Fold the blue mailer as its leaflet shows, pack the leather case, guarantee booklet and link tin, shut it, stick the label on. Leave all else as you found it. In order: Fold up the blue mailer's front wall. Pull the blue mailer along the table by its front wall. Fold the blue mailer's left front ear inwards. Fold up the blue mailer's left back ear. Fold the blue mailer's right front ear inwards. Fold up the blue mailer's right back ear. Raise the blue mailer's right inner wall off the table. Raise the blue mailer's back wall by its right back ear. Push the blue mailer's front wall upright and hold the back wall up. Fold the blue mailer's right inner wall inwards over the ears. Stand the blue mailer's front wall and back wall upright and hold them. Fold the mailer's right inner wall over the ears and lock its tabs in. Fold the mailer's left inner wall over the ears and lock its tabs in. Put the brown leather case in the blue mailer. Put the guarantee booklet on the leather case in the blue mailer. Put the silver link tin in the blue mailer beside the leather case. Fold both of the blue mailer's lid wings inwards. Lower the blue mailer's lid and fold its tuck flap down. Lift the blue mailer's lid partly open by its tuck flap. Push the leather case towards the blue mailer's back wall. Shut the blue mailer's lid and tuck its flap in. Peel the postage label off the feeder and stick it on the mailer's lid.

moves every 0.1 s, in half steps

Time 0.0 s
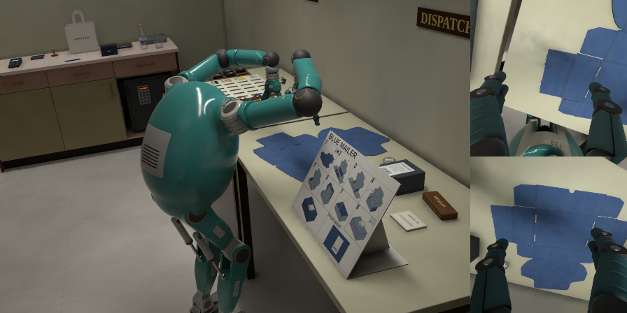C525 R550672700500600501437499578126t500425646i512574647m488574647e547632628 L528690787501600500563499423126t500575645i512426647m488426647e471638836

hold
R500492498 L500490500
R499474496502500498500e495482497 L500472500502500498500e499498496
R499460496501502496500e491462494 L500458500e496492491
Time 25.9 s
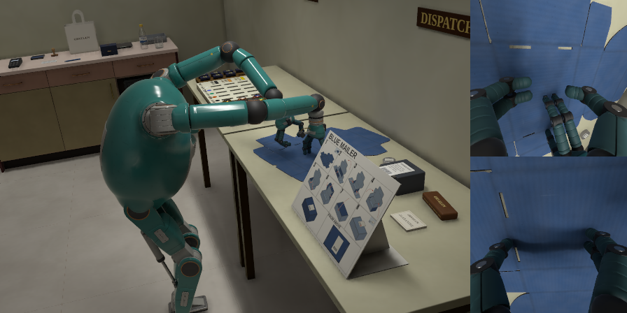C525 R563720716499600502449498586115t500433645i512565647m488566647e504651670 L544710736534592518581461544046t500532630i512469631m488469631e483617774

L472482483513498478500e477452453
L459480475517500472500e472448435
Rt500501501 L455484475517500472500i500502500m500502500e474462437
L457500477510500484500t500491500i500510500m500510500e485482458
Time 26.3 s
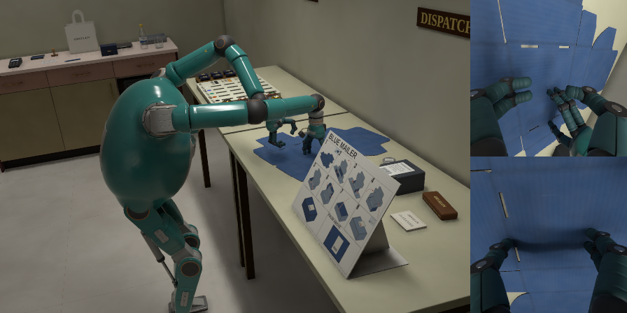C525 R563720716499600502449498586115t500433645i512565647m488565647e504651670 L538707732548584526573445540046t500532630i512469631m488469631e478608762

Ri500496501 L461508475500500498500t500489500i500511500m500511500
L469522479492498516500t500494500i500505500m500505500
L478524483485500526500t500498500i500504500m500504500
L486524488483500530500
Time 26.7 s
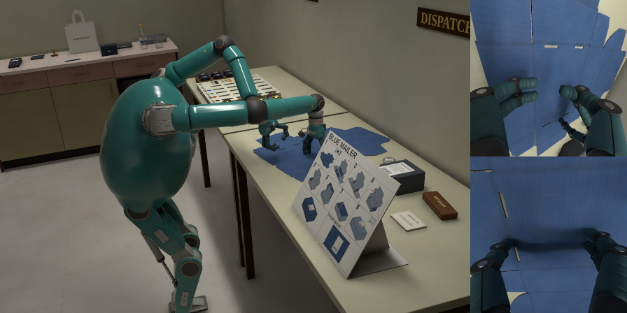C525 R563720716499600501449498586115t500433646i512565646m488565646e504651670 L529710727544587524576450542029t500524630i512478631m488478631e479609763

Rt500502500 L490520488485500526500t500499500
L494516492489500520500t500501499m500501499
L496512496492500514500t500496498i500504499m500504498
Ri500496502 Lt500500499i500501500m500500499
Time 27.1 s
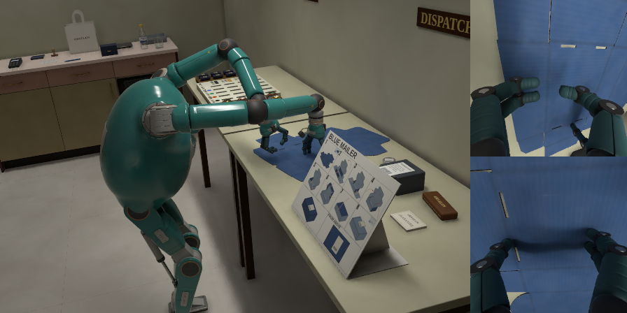C525 R563720716499600501449498586115t500433645i512565646m488566646e504651670 L526713725530594516582466546025t500523629i512480631m488481630e482613769

Lt500498500m500499500
Li500498500m500498501
Ri500496502 Lt500499501
L502502500t500501500i500497500m500498500
R500508502 L488500488496486506500t500511501i500490500m500490500
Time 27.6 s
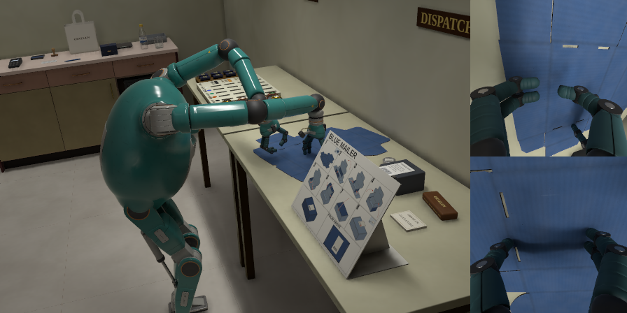C525 R563720716499600501449498586115t500434646i512565647m488566646e504651670 L526713724529595516582467547026t500522629i512479630m488479630e482614769

R498494500t500501500 L471500473490464514500t500511500i500489500m500489500e500504484
R498500500492500494500 L459502465488452518500i500492500
R498514500488500492500t500499500i500499500 L455504463488450518500
R498520500i500501499 L465528473490462514500
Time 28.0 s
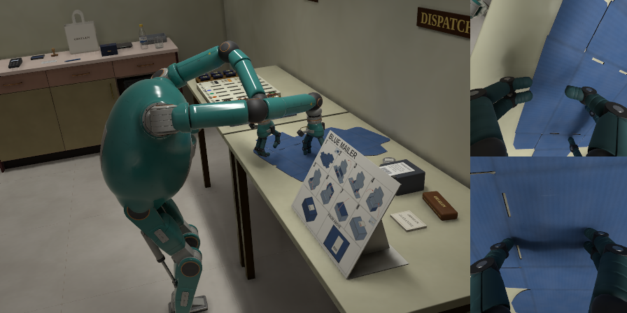C525 R563719716503600498449503586113t500434646i512563647m488565647e504650669 L517714717512598514564482575046t500532629i512469631m488469631e482615766

R498524500i500501500 L480558487494478508500e512538484
Ri500501500 L494558496e510534486
R498522500494500498500i500501500 L500538498e506522490
L502518500e504512496
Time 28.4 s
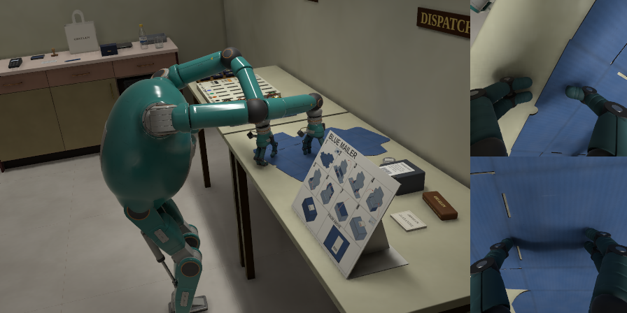C525 R563719715502600498449502586115t500433646i512564646m488566646e504650669 L515723716509599513560484579046t500532629i512470630m488470630e484622763

Ri500501501 L502508502500500500500e502506498
Lm500499501e500502498
Ri500502501
Li500498502m500499502
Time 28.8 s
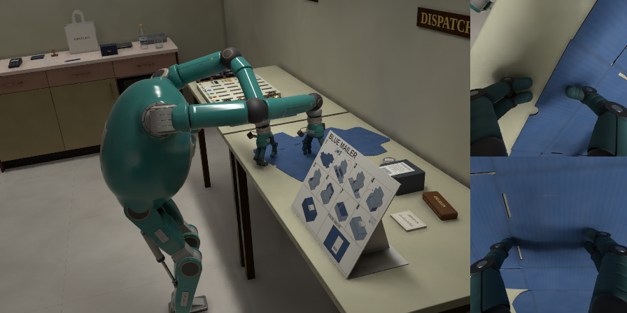C525 R563719715502600498449502586115t500433646i512565646m488566646e504650669 L515723715509599512560485579045t500532629i512470629m488470629e484622763

Ri500502501 L510506508m500498502
L520506515i500497502
L528508517i500498502
L528508517m500499502
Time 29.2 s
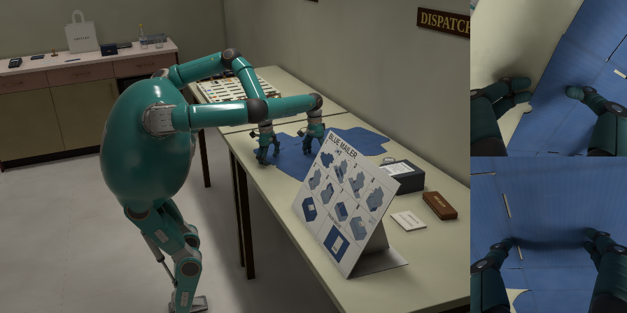C525 R563719715502600498449502586115t500433646i512565647m488565647e504650669 L518723717509599512560485579047t500532629i512468630m488468630e485623765

L520508515
Lm500501502
Lm500503502
Ri500503500 Li500501501m500504502
Lm500505502
L512504506506498496500
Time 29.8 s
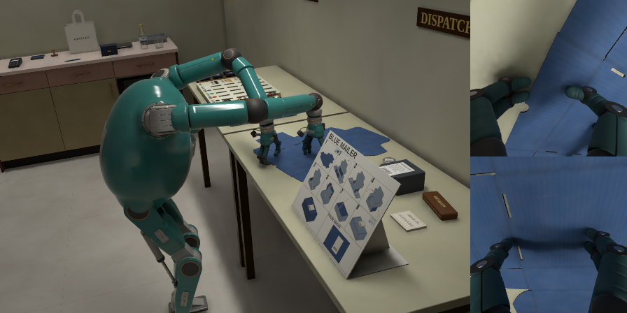C525 R563719715502600498450502586115t500433646i512565647m488565647e504650669 L519723718509599512560486579049t500532629i512468631m488465631e485623766

L512494508512498490500i500501501m500506502
L512488508510498484500m500507501
L510484506505498478500i500501499m500509500e482458482
Ri500503500 L510486506498498482500m500511498
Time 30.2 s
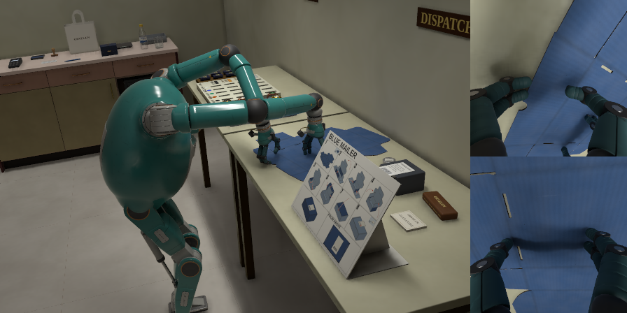C525 R563719715502600498449502586115t500433646i512565647m488565647e504650669 L519720718520597516558475578049t500532629i512469631m488463634e483618762

L510490504m500512497
Lm500513496
Lm500514495
Lm500515495
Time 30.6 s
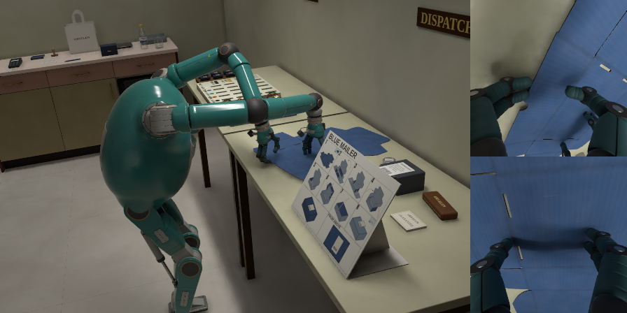C525 R563719715502600498449502586115t500433646i512566647m488565647e504650669 L519720718521597515557475578048t500532629i512469631m488464632e482616762

R496522502 L512500506494500488500m500515495
R496522500i500502500 L514502508483502474500m500515495
R494522498 L514500508475504465500
R494522496i500499500 L510500506475506467500
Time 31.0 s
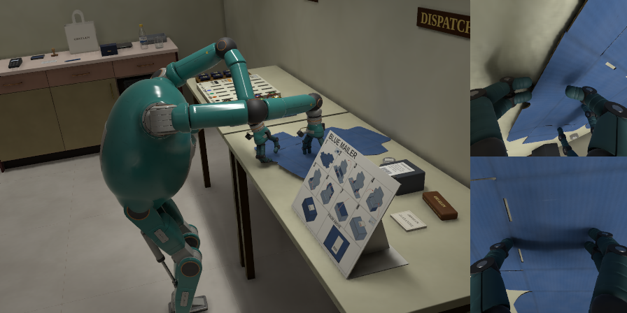C525 R563719715503600499450502587117t500433646i512569646m488566646e504650669 L520720718539592501556475579046t500532629i512469631m488468631e480611763

R494520494i500498501 L514502502482528482500m500513496
Ri500497501 L520502499496554496500m500512496e509506546
Ri500495501 L522498499520552505500e511518522
R496520498i500494502 L520496497544534507500m500509497e505518470
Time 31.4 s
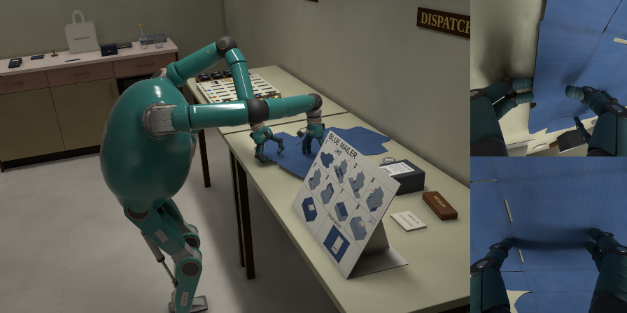C525 R563719715503600499450503587118t500433646i512570645m488567646e505650667 L522721717539592494577471557045t500532629i512469631m488471629e480611767

Ri500493502m500497502 L512492494556518501500m500508497e492508428
Ri500493502 L504484496556502487500m500508498e475498395
Ri500492502m500496502 L504474498547492475500m500507499e465492395
Ri500492502 L508470502531494473500m500506499e466490423
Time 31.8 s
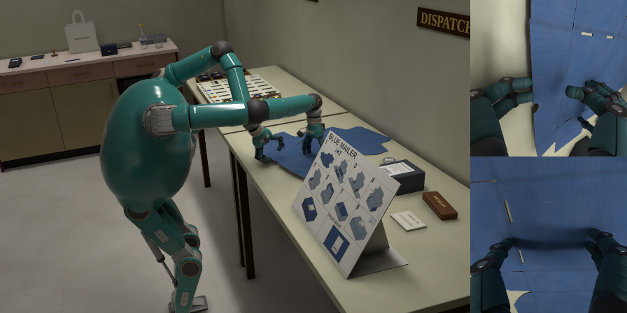C525 R563719715503600499450502587118t500433646i512569646m488567646e505650667 L522717716548584526574446540045t500532629i512469631m488472630e476611748

Ri500491503m500495502 L514466506517498478500m500505499e473482459
L522456513506498488500
Ri500491503 L532452519m500506498
Ri500490502m500495501 L537456523
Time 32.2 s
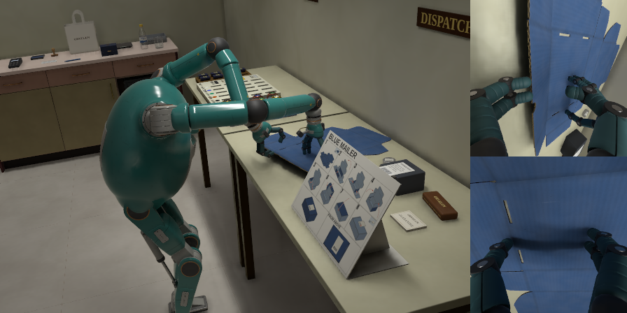C525 R563719715503600499450502587117t500433646i512568646m488566647e504650668 L525708718553580529570439538046t500532629i512468630m488470630e472607745

R498522496 L541462529m500506499e513492542
R500522496494498502500i500490502 L541470537e517496550
R504522498496498502500i500490502 L539482547m500504500e515498548
R506520498498498502500 L537496549500500500500
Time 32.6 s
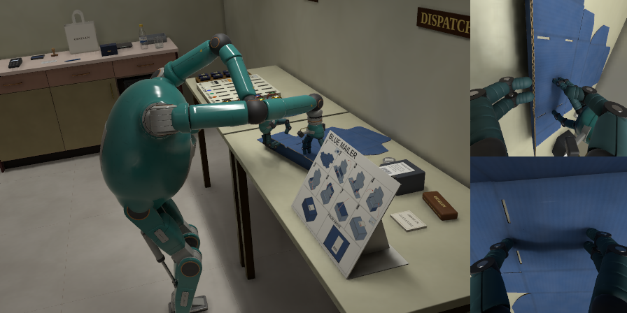C525 R563720716500600501450499586115t500434646i512566646m488565647e504650669 L533703725553580529569439539045t500532629i512469630m488471630e475605755

R504520498 L535512547498500506500m500503500
R504518498i500491502 L541522543496500512500m500502500
L543532539492500518500m500500501
L545530533487500524500m500499502
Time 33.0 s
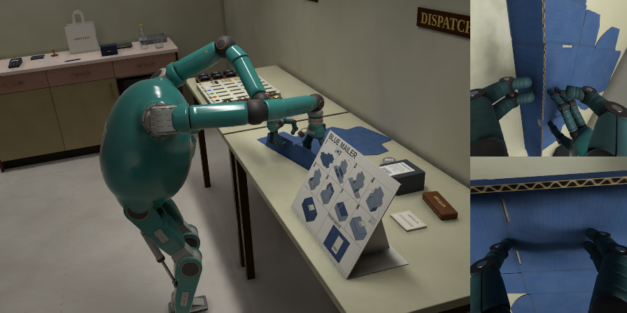C525 R563720716500600502449498586115t500433646i512565646m488565647e504651670 L540707733544586525575449542044t500532629i512469630m488473629e479609764

R502518498494500498500m500497501 L541526527485500526500
L531522521489500520500m500498502
L520516513494500512500m500498502
Rm500498501 L510510508m500497502
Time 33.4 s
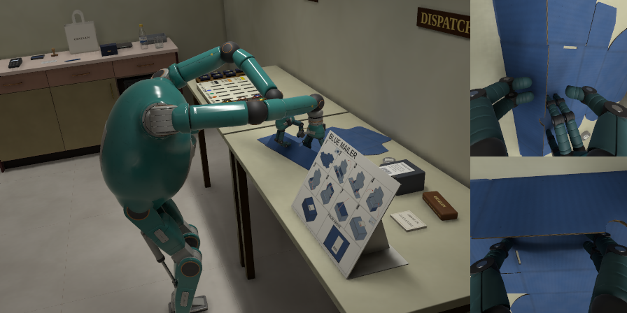C525 R563720716500600502449498586115t500433646i512565646m488565647e504651669 L544711736533593518581463545045t500532629i512469630m488471630e484617773

Ri500493503 L498500500504502494500e494486486
L480488489512500482500m500497502
L465480479517500472500m500497502
Rm500498501 L457482477517500470500e475460447
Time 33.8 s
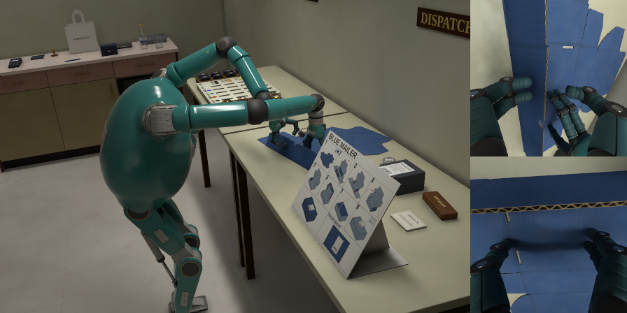C525 R563720716499600502449498586115t500433646i512565647m488565647e504651670 L539708733546585526574447541047t500532629i512469630m488468631e480611766

L457492477513500478500t500494500i500507500m500501500e485482460
L459506475504500494500t500489500i500501500m500499500
Ri500493502 L465518477494500512500t500494500i500499500
Rm500499500 L474524481487500524500t500497500m500499500
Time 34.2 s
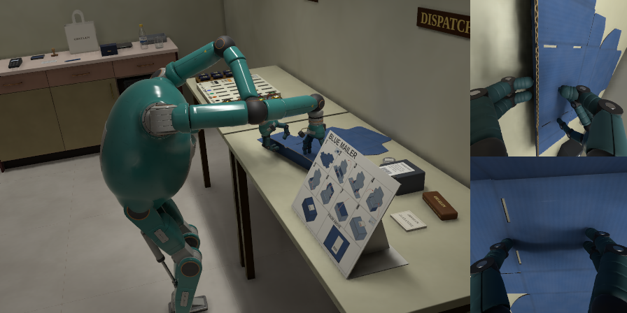C525 R563720716499600502449498586115t500433646i512565647m488565647e504651670 L530709728547585526574447541038t500525629i512470631m488468632e479609761

Ri500493501 L484524486483500528500t500499500
L490520486483500528500
L492516490487500524500
Rt500501500 L496512494492500516500t500499500
